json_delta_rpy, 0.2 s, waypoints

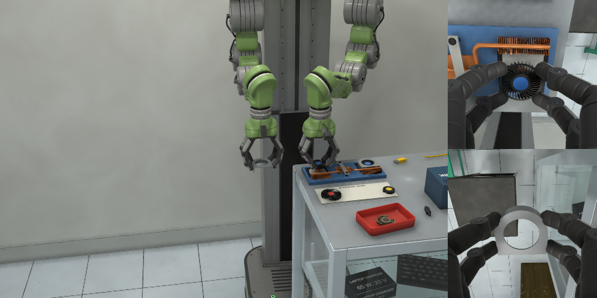R 492 -197 73, 0 0 -100, -7 100 0, 39, tips 18 -28 146, 18 26 146, -18 32 146, -18 -34 146. L 465 -24 49, 0 0 -100, 7 -100 0, 28, tips 19 21 146, 18 -24 146, -18 -24 146, -18 19 146. Base. Camera 1938 -342 836, -90 2 -44, 5 100 -5

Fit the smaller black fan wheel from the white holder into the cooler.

{"right": {"position": {"x": 0.0, "y": 0.5, "z": -0.1}, "rotation": {"roll": -0.3, "pitch": -0.3, "yaw": -0.1}, "grip": 0.19, "thumb": {"thumb_x": -1.0, "thumb_y": 23.2, "thumb_z": -7.3}, "index": {"index_x": 4.0, "index_y": -32.9, "index_z": -14.0}, "middle": {"middle_x": 4.0, "middle_y": -38.1, "middle_z": -15.9}, "ring": {"ring_x": 4.0, "ring_y": 37.9, "ring_z": -14.8}}, "left": {"position": {"x": 0.0, "y": -1.7, "z": -5.5}, "grip": 0.11, "thumb": {"thumb_x": -0.4, "thumb_y": -11.6, "thumb_z": -3.9}, "index": {"index_x": 0.0, "index_y": 17.1, "index_z": -5.6}, "middle": {"middle_x": 1.0, "middle_y": 16.0, "middle_z": -5.0}, "ring": {"ring_x": 1.0, "ring_y": -14.0, "ring_z": -5.0}}, "base": {"forward": 0.2, "left": -0.4, "turn_left": 0.0}}
